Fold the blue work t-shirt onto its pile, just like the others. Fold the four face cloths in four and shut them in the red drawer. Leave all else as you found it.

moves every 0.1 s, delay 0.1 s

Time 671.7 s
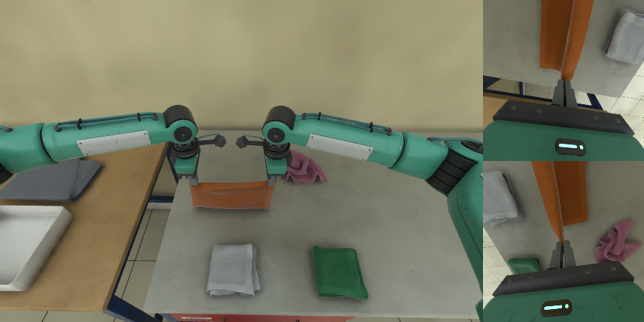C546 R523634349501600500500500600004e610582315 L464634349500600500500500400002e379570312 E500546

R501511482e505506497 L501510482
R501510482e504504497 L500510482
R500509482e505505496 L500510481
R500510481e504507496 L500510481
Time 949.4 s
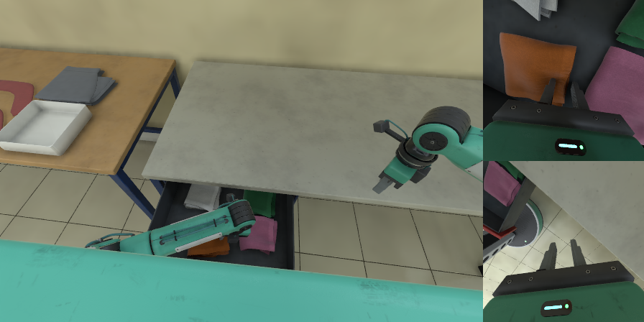C554 R594630317500600500574500567029e655584247 L485708307474597499597526503032e413648274 E506554

L498504499
L498503500
L498503500
hold
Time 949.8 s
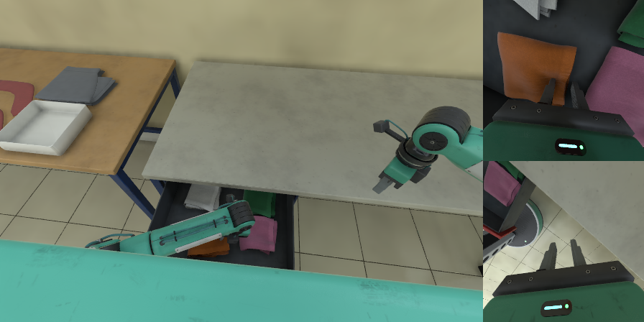C554 R594630317500600500574500567029e655584248 L485709307474597499597526503032e413648274 E506554

L498502500
L498502500500500501494
hold
L498501499500500500495
L497501499
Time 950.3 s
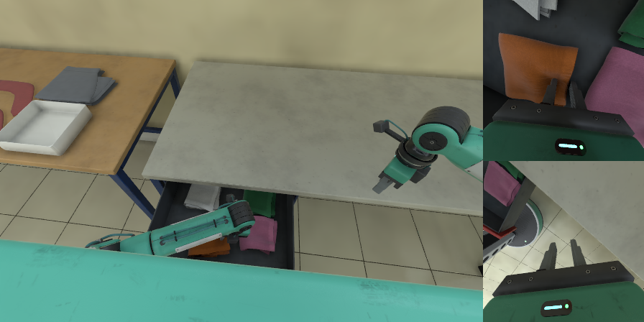C554 R594630317500600500574500567029e655584248 L484709307474596499596526503022e413648274 E506554

L496500499500500500494
L495501499
L494501499500500500494
L494501499
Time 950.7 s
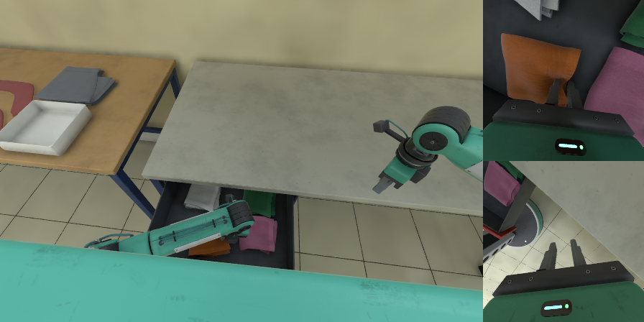C554 R594630317500600500574500567029e655584248 L483709307474596499596526503011e412647274 E506554

L494501500500500500497
L495501500
L496501499
L496501499500500500495
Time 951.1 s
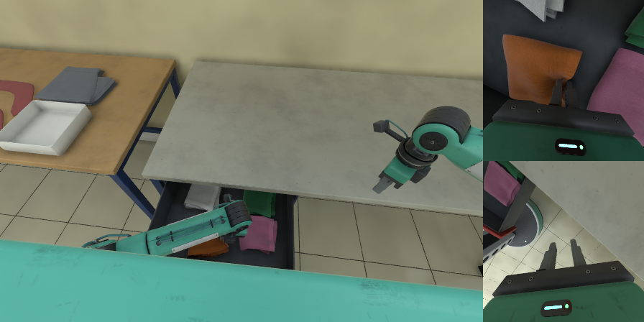C554 R594630317500600500574500567029e655584248 L482708307474596499596526503007e410647274 E506554

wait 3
L498502499
hold
hold
L497498499
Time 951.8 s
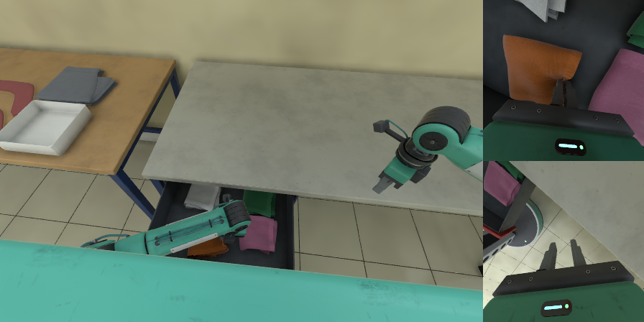C554 R594630317500600500574500567029e655584248 L481708307474597499597526503004e410647273 E506554

L497495499
L497493498
L497491498
L496490498500501502500
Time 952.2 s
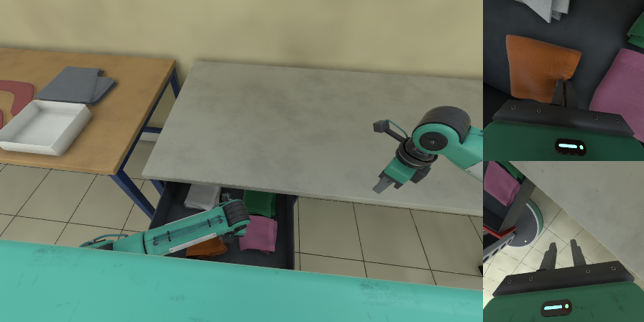C554 R594630317500600500574500567029e655584247 L481706307474597499597526503004e409647273 E506554

L496490499500501504500
L495490499501501506500
L493489498500502506500
L491489498500502506500
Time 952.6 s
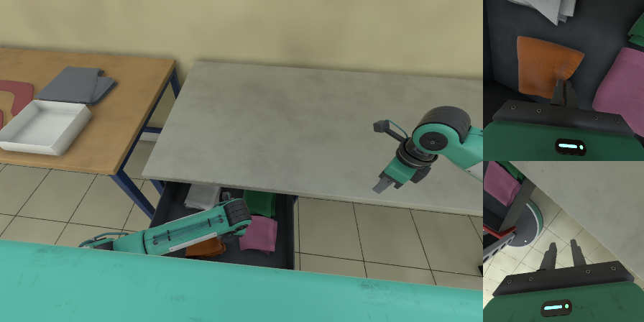C554 R594630317500600500574500567029e655584247 L479702307468595500595532501004e409646274 E506554

L491490498500502506500
L494493498
L497497499500500502500
hold
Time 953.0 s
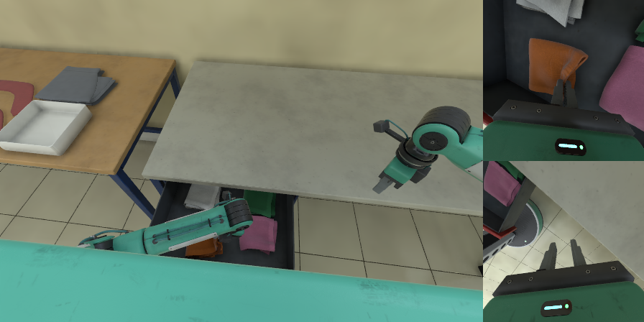C554 R594630317500600500574500567029e655584247 L477699306463593500593537499004e409646276 E506554

hold
hold
L494501499500499504500
L490503498499498508500e503499506
L490504497499497509500e503493519
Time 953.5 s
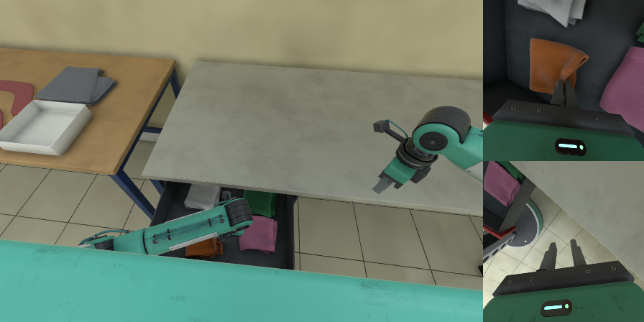C554 R594630317500600500574500567029e655584247 L475699306459591500591541500004e410646277 E506554

L493505498499497509500e503486531
L495507498499498509500e507486531
L498509497499499508500e511491524
L500509496499499507500e512493520
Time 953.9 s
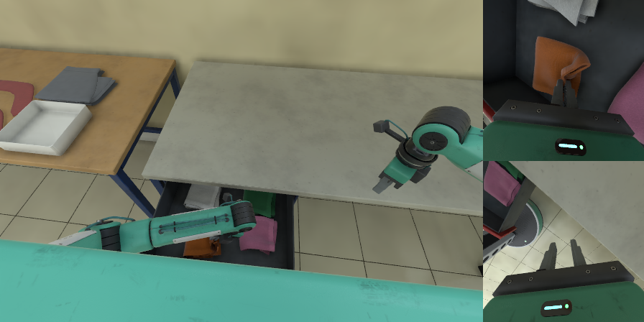C554 R594630317500600500574500567029e655585247 L473702305448585497585552503004e413641288 E506554

L500506497500500506510e513492519
L500503499500500504507e509493515
L500501500500500502513e505494511
L501499500e503495509
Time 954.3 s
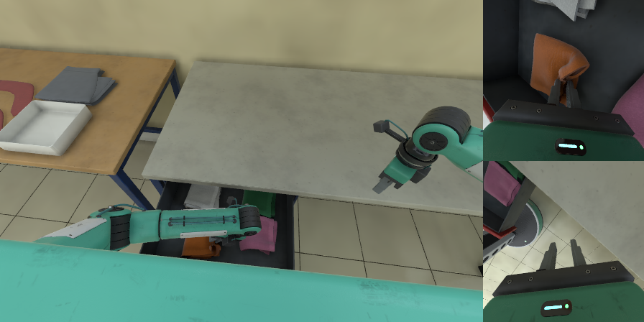C554 R594630317500600500574500567029e655584247 L473705305442581497581559503011e416638294 E506554

L502497500500500499511e503495509
L506497499500500498500e503495508
L511497500500500496500e505495509
L516497500500500495500e508493512
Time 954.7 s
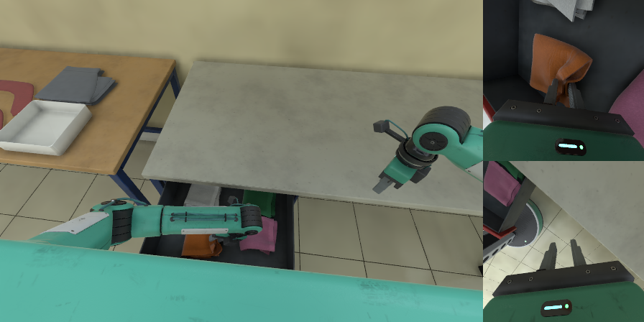C554 R594630317500600500574500567029e655584247 L475704305443582497582557503022e417636297 E506554

L518497501500500495500e510492514
L516496501501500495500e509492513
L513494500500500494503e503493510
L508490500501500491500e491493506
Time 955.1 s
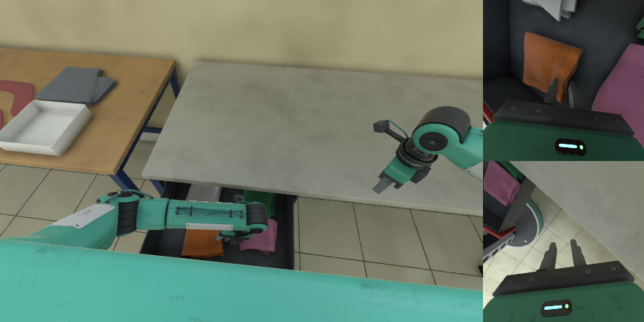C554 R594630317500600500574500567029e655584247 L482703305449586498586551503023e420633302 E506554

L503485499501500488500e480493502
L500479500501499486500e473492500
L500473500501499485503e471490500
L500471500501500485500
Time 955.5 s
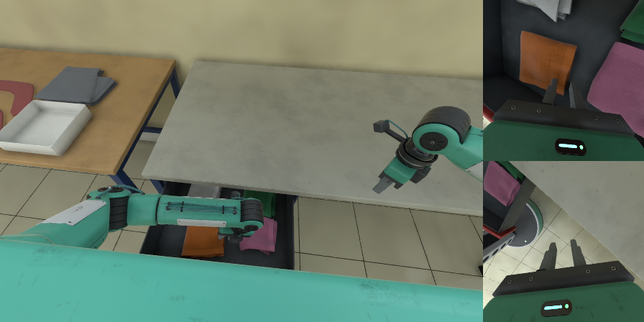C554 R594630317500600500574500567029e655584247 L484696305464593498593536504028e410630303 E506554

L499473500501501486500
L496476500500502489500
L493478500500504491500
L487479501500505493500
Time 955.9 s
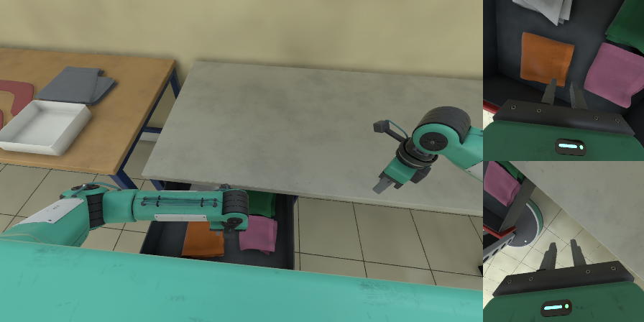C554 R594630317500600500574500567029e655584247 L483685305482598499598518502028e399625302 E506554

L481480502500505493500
L475481502500505493500
L471482503500506493503
L468483504500506493500
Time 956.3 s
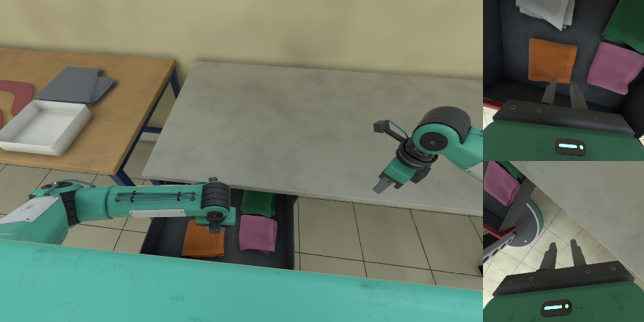C554 R594630317500600500574500567029e655584247 L475676306493600500600507494028e385618299 E506554

L468484504500505493500e459471487
L479489502
L492496500500501498500
L499500499
